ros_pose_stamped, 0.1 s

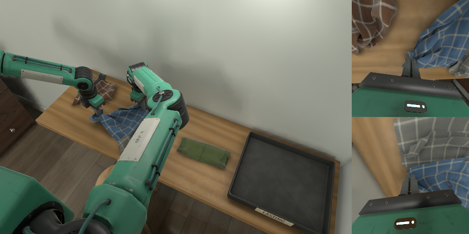R 724 -30 48, 0 -1 -100, -98 21 0, 3. L 611 150 64, 0 -1 -100, -35 -94 1, 2. Base. Camera 85 -393 927, 57 18 -80, 31 -95 0
right_pose: {position: {x: 0.7244, y: -0.0298, z: 0.0477}, orientation: {x: 0.626, y: -0.779, z: 0.004, w: 0.004}}
right_gripper: {position: 0.0031}
left_pose: {position: {x: 0.6106, y: 0.1502, z: 0.0636}, orientation: {x: 0.984, y: -0.180, z: -0.001, w: 0.006}}
left_gripper: {position: 0.0024}
base: {forward: 0.0000, left: 0.0000, turn_left: 0.000}

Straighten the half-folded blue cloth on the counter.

right_pose: {position: {x: 0.7243, y: -0.0297, z: 0.0477}, orientation: {x: 0.627, y: -0.779, z: 0.005, w: 0.004}}
right_gripper: {position: 0.0052}
left_pose: {position: {x: 0.6048, y: 0.1510, z: 0.0705}, orientation: {x: 0.965, y: -0.261, z: -0.002, w: 0.007}}
left_gripper: {position: 0.0000}
base: {forward: 0.0000, left: 0.0001, turn_left: 0.000}
